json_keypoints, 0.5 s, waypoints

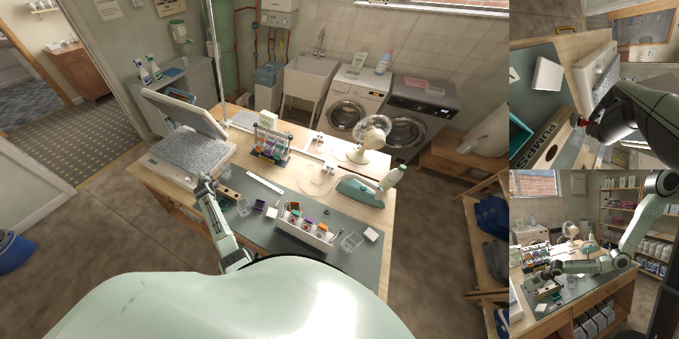R 480 554 104, 74 -4 -67, -3 99 -10, 0, tips 19 43 148, 22 67 150, 8 54 75, -13 51 67. Base. Camera 95 41 944, 54 33 -78, 53 -85 0
{"arm": {"points": [391.2, 559.1, 184.7, 480.6, 544.0, 105.5, 479.9, 563.8, 103.4], "thumb": [19.4, 43.5, 148.1], "index": [22.2, 66.8, 150.0], "middle": [8.0, 54.2, 75.3], "ring": [-13.5, 51.5, 67.5]}, "base": [0.0, 0.0, 0.000]}

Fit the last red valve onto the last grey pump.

{"arm": {"points": [390.6, 562.7, 178.3, 480.7, 547.5, 99.8, 480.0, 567.4, 97.7], "thumb": [24.7, 65.5, 140.0], "index": [25.1, 46.8, 142.0], "middle": [8.0, 54.1, 75.2], "ring": [-13.4, 51.6, 67.5]}}
